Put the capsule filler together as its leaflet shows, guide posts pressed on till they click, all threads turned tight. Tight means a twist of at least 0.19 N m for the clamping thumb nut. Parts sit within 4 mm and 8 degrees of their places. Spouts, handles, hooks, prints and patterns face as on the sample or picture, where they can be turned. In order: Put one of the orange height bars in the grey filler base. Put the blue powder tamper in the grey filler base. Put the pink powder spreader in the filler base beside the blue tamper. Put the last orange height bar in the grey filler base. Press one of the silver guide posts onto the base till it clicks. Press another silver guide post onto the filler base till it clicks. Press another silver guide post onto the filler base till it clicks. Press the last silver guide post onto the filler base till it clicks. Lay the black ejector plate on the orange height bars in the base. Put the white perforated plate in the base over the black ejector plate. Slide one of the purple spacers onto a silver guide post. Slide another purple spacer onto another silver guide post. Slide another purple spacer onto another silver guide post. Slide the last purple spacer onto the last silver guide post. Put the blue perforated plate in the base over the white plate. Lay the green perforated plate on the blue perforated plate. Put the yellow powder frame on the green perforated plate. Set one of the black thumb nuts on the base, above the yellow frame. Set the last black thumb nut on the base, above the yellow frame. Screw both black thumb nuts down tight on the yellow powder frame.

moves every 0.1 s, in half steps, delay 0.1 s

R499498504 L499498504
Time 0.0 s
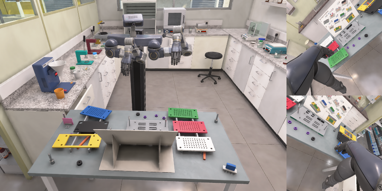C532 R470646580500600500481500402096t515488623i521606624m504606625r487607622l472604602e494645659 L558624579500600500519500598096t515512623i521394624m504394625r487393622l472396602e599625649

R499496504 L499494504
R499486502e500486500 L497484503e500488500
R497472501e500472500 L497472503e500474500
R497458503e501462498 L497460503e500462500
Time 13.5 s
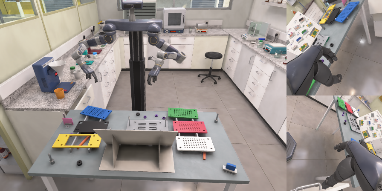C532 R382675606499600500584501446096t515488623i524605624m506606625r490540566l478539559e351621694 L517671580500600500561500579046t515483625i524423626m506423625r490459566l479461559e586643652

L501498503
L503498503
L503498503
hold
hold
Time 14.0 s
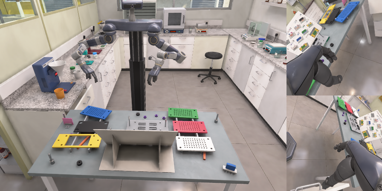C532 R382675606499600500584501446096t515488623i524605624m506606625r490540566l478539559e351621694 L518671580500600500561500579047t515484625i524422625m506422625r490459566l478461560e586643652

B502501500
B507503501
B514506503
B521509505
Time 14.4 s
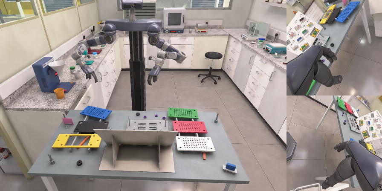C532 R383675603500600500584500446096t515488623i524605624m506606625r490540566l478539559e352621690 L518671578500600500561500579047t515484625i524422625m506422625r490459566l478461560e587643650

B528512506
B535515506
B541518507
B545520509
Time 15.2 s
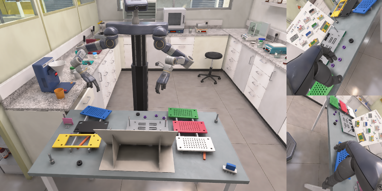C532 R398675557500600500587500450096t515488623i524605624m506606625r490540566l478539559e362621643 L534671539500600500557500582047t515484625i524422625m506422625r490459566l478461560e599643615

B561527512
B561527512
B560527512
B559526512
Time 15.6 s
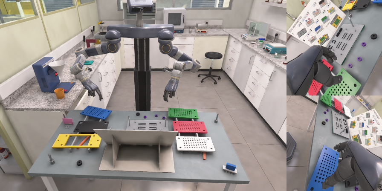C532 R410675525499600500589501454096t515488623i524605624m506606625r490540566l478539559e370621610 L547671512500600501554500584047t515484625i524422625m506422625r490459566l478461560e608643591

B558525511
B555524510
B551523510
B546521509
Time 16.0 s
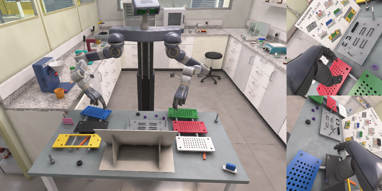C532 R421675497499600500590501457096t515488623i524605624m506606625r490540566l478539559e379621581 L558671488500600501551499586047t515484625i524422625m506422625r490459566l478461560e617643569

B541518508
B535515507
B528512506
B522510504
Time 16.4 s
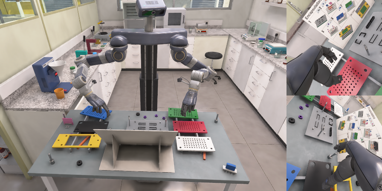C532 R429675479499600500591501459096t515488623i524605624m506606625r490540566l478539559e385621562 L567671473500600501549500587047t515484625i524422625m506422625r490459566l478461560e624643556

B515507503
B508504502
hold
hold
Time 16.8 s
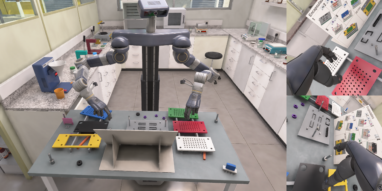C532 R432675474499600500591501459096t515488623i524605624m506606625r490540566l478539559e387621557 L569671469500600501549500587047t515484625i524422625m506422625r490459566l478461560e626643552

hold
hold
hold
hold
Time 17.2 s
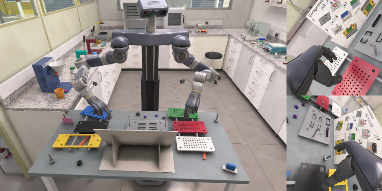C532 R431675475499600500591501459096t515488623i524605624m506606625r490540566l478539559e387621556 L569671470500600500549500587047t515484625i524422625m506422625r490459566l478461560e626643552

hold
hold
hold
R491506495t500502501i500497501m500499500 L512504485i500501500
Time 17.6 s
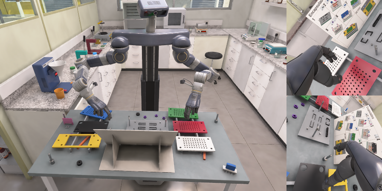C532 R431675475499600500591501459096t515488623i524605624m506606625r490540566l478539559e387621556 L569671470500600500548500587047t515484625i524422625m506422625r490459566l478461560e626643552

R481512487t500509502i500493502m500495500r500500498l501500499 L525510462t500499500i500500501
R478514484t500504501i500496501r500501500l501500500 L537518441497498501500t500494499i500502500m500502500r500500499l501500499
R478514484t500505501i500495500m500495500 L546522427t500498500i500502500r500501500l501500500
R478514485i500498500m500499500r500500501l500500501 L552522421497496501500t500495499i500503499m500502500
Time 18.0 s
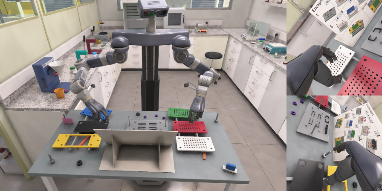C532 R427678471500600500591501459092t515494624i524599626m506601625r490541566l479539559e387622554 L576675457499600500548500588042t515481624i523424625m506424625r490460565l479461559e626643546

R478514485t500510502i500497501m500495501r500500499l500500499 L554522417496496500500t499500500i500502500m500502500r500500501e502492454
R478514485t500502500i500498500m500497500r500499500l500500501 L554524417495496502500t500496500i500502500r500500499e501490451
R480514486t500502500i500497500m500495500l500500501 L554524416t500501500m500502500r499500500
R478514485t500499499i500499499m501496500l500500501 L554524416496498500500t500496500i500502500m500502500r500500499
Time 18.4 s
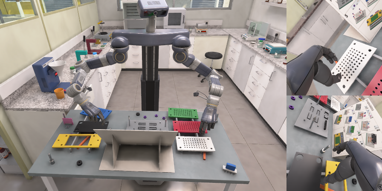C532 R422681467500600500591501459083t515499625i524596626m506597626r490540566l479539560e388624551 L588680439498600498546503589038t515479624i523426625m506426625r490460566l479461559e626641535

R478514485t500505499i500498499m501495500 L554524417496496500500t500501500r500500501
R478514485t500502500i500497500m500495500r500501500 L554524417496496500500t500497500r500499500
R478514485t500506500i500496500m500496500 L554522416496496500500t500501500i500501500m500501500e484484432
R478514485i500495500m500495500 L554522416496498500500t500497500i500501500m500501500r500500499e479480429
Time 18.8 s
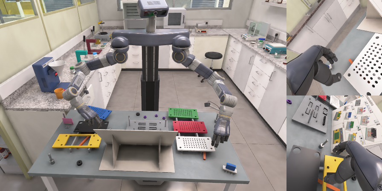C532 R417685464500600500591501459076t515502625i524593626m506591626r490540566l479539560e388625547 L600686420497600496543505590035t515477624i523427625m506427625r490459566l479461560e623638521

R478514485t500507500i500492500m500495500 L554522417496498500500t500500501i500502500m500502500r500501500e471482423
R478514485t500502500i500496500m500495500 L551522421496496500500t500496500e461480420
R480514486t500505500i500495500m500495500 L548520428t500501500e454474417
R478514485t500502500i500496500m500495500 L538516442496498499500e451474424
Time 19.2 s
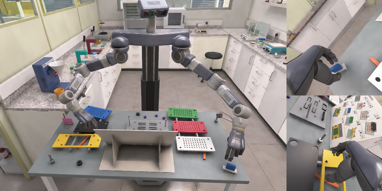C532 R412688460499600500591501459064t515507625i524586626m506585626r490540566l479539560e389626543 L611691402496600494542507591031t515475624i523429625m506429625r490460566l479461560e616633503

R478514485t500505500i500496500m500495500 L528510459t500502500r500499500e453474436
R478514485t500508500i500495500m500495500 L514504480
R478514485t500509500i500495500m500495500 L504500495
R477514487t500503500i500495500m500494500
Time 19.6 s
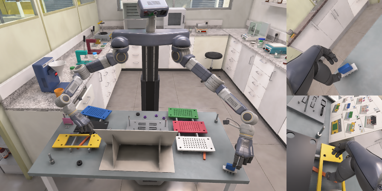C532 R407692456500600500591500459050t515515625i524580626m506579626r490540566l479539560e390627538 L615693396496600493541508591033t515477624i523429625m506429625r490460566l479461560e609630495

R480514486t500504500i500495500m500494500
R480514486500500500500t500504500i500495500m500494500
R478514485i500495500m500494500e505496468
R478514484t500505500i500495500m500495500
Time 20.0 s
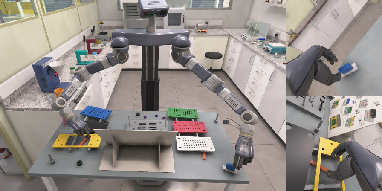C532 R402695452500600501591500459039t515520625i524574626m506572626r490540566l479539560e392628533 L615693396497600493541508591033t515477624i523429625m506429625r490460566l479461560e609630495

R480512486t500505500i500494500
R488506493t500510498i500495499m500495498r500500499l500500499
Rt500503500i500498500m500499500r499500500
hold
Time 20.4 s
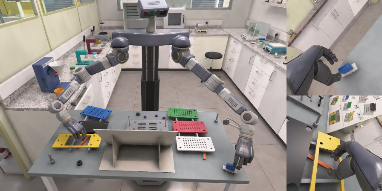C532 R399697450500600500591500459025t516527624i524568625m506567625r490540566l479539559e393628529 L615693395497600493541508591033t515477624i523429625m506429625r490460566l479461560e609630495

hold
Rt500499500m500501500
hold
L499498504
R500498500
L499498504
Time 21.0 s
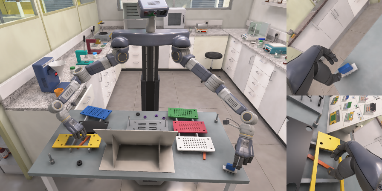C532 R399697450500600500591500459029t515525625i524569626m506569625r490540566l478539559e393628529 L615693396497600493541508591033t515477624i523429625m506429625r490460566l479461560e610630495

L499498504
hold
hold
R505516508
R508534514
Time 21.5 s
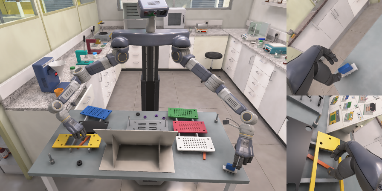C532 R399698450500600500591500459029t515525625i524569626m506569625r490540566l478539559e393628529 L615693396497600493541508591033t515477624i523429625m506429625r490460566l479461560e610630495

R504544512
R500544506
R501536503
R501526503
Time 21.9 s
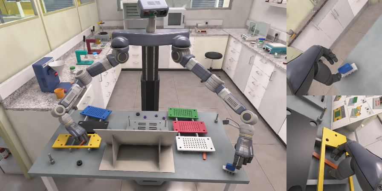C532 R400707452500600500591500459029t515525625i524569626m506569625r490540566l478539559e395633528 L615693396497600493541508591033t515477624i523429625m506429625r490460566l479461560e610630495

R501514503
hold
hold
Rt499505500i500495500m500496500
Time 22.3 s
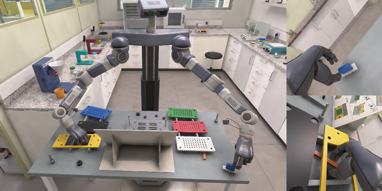C532 R400709452500600500591500459029t515525625i524569626m506569625r490540566l478539559e396634528 L615692396497600493541508591033t515477624i523429625m506429625r490460566l479461560e610630495

Rt500506500m500495500
Ri500494500m500495500
Rt500506500i500494500m500495500
Rt500506500i500494500m500495500
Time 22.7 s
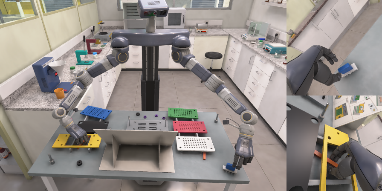C532 R400709452500600500591501459019t515529625i524562626m506563625r490540566l478539559e396634528 L615693396497600493541508591033t515477624i523429625m506429625r490460566l479461560e610630495

Rt500506500i500494500m500495500
Rt500507500i500494500m500495500
Rt500508499i500494500m500495500
Rt500503499i500499499m500495500
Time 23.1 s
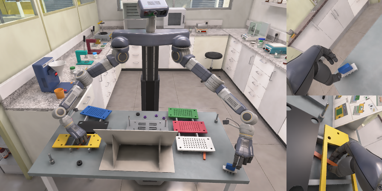C532 R400709452499600500591501459010t515533626i524557626m506557626r490540566l478539559e396634528 L615693396497600493541508591033t515477624i523429625m506429625r490460566l479461560e610630495

Rt500509497i499496498m500498498
Rt501515495i498493497m499496497r500500498l501500498
Rt502522493i498490497m499493496r500500497
Rm499492496l501501497
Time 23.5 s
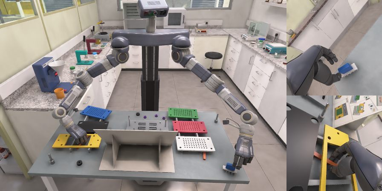C532 R400709452499600500591501459008t515534625i524556626m506557625r490540564l479539558e396634528 L615693396497600493541508591033t515477624i523429625m506429625r490460566l479461560e610630495

Rt502521493i498490496r500500497
Rr500500497l501500498
Rl500500498
Rr500500497l500500498
hold
R501498503496504500500r500501497l500501498
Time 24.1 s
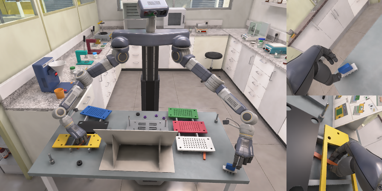C532 R400709452500600500591501459007t515535625i524556626m506557625r490540560l479540554e396634528 L615692396497600493541508591033t515477624i523429625m506429625r490460566l479461560e610630495

R502496505490508503500e490500526
R502492507490508505500
R502490507490508505500t503520493m500491496r500501498l500501498
R502490505488508504500
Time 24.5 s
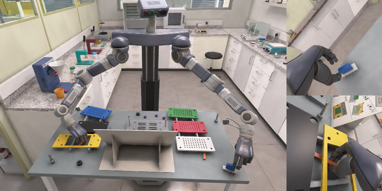C532 R400708452496600494589500454007t514535625i524556626m506557625r490541558l478541552e394634535 L615692396497600493541508591033t515477624i523429625m506429625r490460566l479461560e610630495

R502490505488508504500
R501492503490508505500
R501492503489508507500r500502499
R501492503489508507500
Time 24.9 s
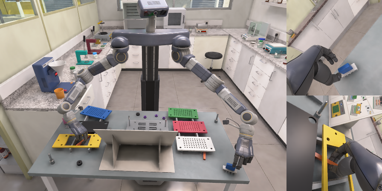C532 R400706452492599485586500449007t515535625i524556626m507557625r490542556l478542551e393636543 L615693396497600493541508591033t515477624i523429625m506429625r490460566l479461560e610630495

R501492503490508505500
R500492500490508505500
R500492500491508507500
R500492500491508507500
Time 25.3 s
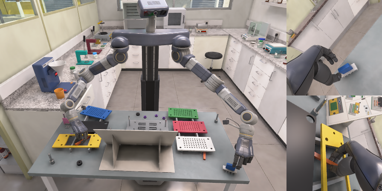C532 R400705452486597479582499443007t515535625i524556626m507557625r490543556l478542551e394637549 L615692396497600493541508591033t515477624i523429625m506429625r490460566l479461560e610630495

R500490500489510507500
R499490497490510505500
R498490493492508504500
R495490483494508504500e495492492
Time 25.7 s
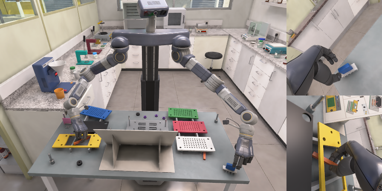C532 R399703450481594473578498438007t515535625i524556626m507557625r490543556l478542551e394638553 L615692396497600493541508591033t515477624i523429625m506429625r490460566l479461560e610630495

R493490478497510503500
R492482480500508500500
R493472485500506500500
R496462492
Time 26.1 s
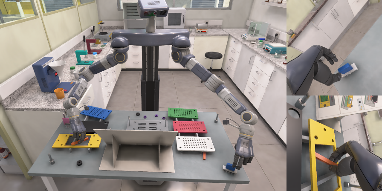C532 R398699446478594474574499433007t515535625i524556626m507557625r490543556l478542551e393635550 L615693396497600493541508591033t515477624i523429625m506429625r490460566l479461560e610630495

R500456500
R502450505498502499500t504520493
R506446507e485468505
R524440517501506498500
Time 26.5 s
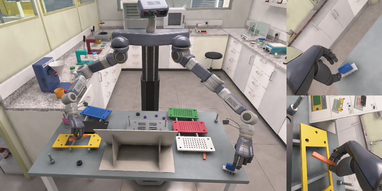C532 R398689446478594473574498432007t515535625i524556626m506557625r490543556l478542551e390630551 L615692396497600493541508591033t515477624i523429625m506429625r490460566l479461560e610630495

R546440532504514495500
R568458546503520492500
R582482556503522491500
R589498554503524491500
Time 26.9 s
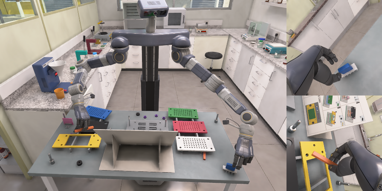C532 R411680455479595478564497423007t515535625i524556626m506557625r490543556l478542551e388624560 L615693396497600493541508591033t515477624i523429625m506429625r490460566l479461560e610630495

R593506547506526489500
R599512537506526489500
R600516528504526489500
R600516524504526489500
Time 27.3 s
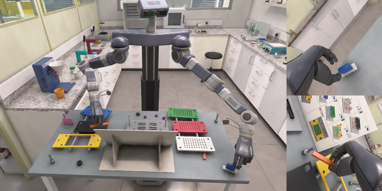C532 R433683464483597485548495412007t515535625i524556626m506557625r490543556l478542551e392632562 L615693396497600493541508591033t515477624i523429625m506429625r490460566l479461560e610630495

R599516521505526491500
R599518521505526491500
R599518521503526491500
R599518521503524492500
